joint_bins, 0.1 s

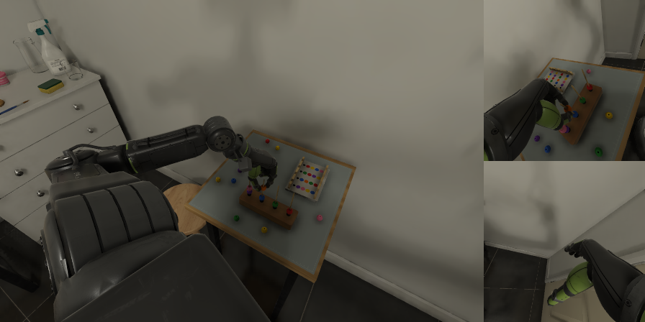R joints 92 60 -58 114 -105 97 -132, 465 -266 395, 0 0 -100, 100 0 0, 96, tips 15 -12 123, 21 106 124, 4 106 125, -13 107 122, -28 104 102. L joints -21 62 14 119 68 -57 7, 379 351 107, -4 -15 -99, -97 25 0, 5, tips 16 -33 124, 16 -60 125, 7 -45 63, -10 -43 56, -22 -42 51. Torso joints 445. Base. Head 51 46. Camera 72 64 635, 43 55 -72, 78 -62 0

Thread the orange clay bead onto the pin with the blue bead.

128 128 128 128 128 128 128 255 128 128 128 128 128 128 128 128 128 128 128 128 128 128 128 128 126 124 125 126 131 126 1 128 128 128 128 128 128 128 128 128 128 128 128 128 128 128 128 128 128 128 128 128
